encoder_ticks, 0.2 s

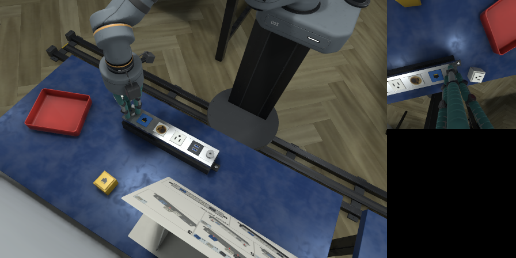R joints 34 -9 54 75 -15 58 -71, 606 -279 76, 1 0 -100, 50 -86 0, 23. Torso joints 777. Camera 916 53 751, -46 -18 -87, -49 87 8
2433,1945,2667,2904,1872,2712,1244,23,777

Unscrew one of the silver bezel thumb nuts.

2467,1900,2666,2905,1872,2708,922,17,777
